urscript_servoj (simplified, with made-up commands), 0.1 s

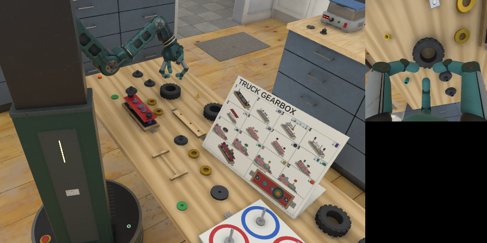R joints 64 27 93 -31 -93 -138, 239 -450 94, -1 0 -100, 43 90 0, 32, tips 0 -24 137, 21 12 136, -21 12 136. Torso joints 677. Base. Camera -987 -190 836, 75 -20 -63, -21 -98 5
servoj([1.1124, 0.4748, 1.6220, -0.5341, -1.6163, -2.4006])
rq_move(200)
set_thumb([0.000, -0.024, 0.137])
set_index([0.021, 0.012, 0.136])
set_middle([-0.021, 0.012, 0.136])
set_torso([0.677])
set_base([0.000, 0.000, 0.0000])

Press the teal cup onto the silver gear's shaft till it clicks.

servoj([1.0679, 0.5749, 1.3906, -0.4774, -1.4496, -2.4197])
set_thumb([0.000, -0.025, 0.137])
